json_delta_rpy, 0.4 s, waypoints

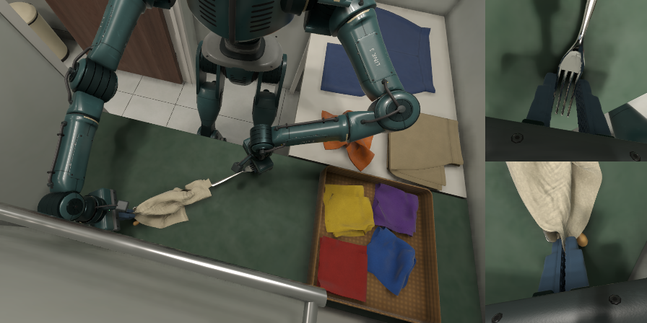R 602 -229 839, -9 24 -97, 89 46 3, 2. L 366 120 805, -1 1 -100, -80 -60 0, 24. Base. Camera 638 89 1530, -36 -2 -93, -17 99 5

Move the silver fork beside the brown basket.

{"right": {"position": {"x": -0.3, "y": 0.6, "z": -0.1}, "rotation": {"roll": -0.1, "pitch": -0.6, "yaw": -0.5}, "grip": 0.00}, "left": {"position": {"x": -5.6, "y": 8.8, "z": -0.2}, "rotation": {"roll": 0.0, "pitch": -0.1, "yaw": 0.0}, "grip": 0.18}, "base": {"forward": 0.0, "left": -0.1, "turn_left": 0.0}}
